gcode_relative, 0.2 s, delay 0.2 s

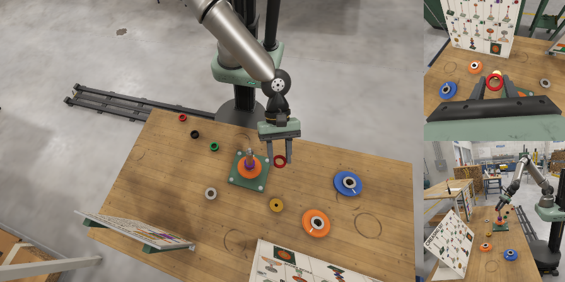R 561 310 1022, 66 27 -70, 37 -93 -1, 39. Base. Camera 801 280 1632, -36 -28 -89, -33 93 -16

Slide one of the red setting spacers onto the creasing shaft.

G91 G1 X-4.2 Y-36.4 Z3.0 A0.0 B0.0 C0.0 S28.5
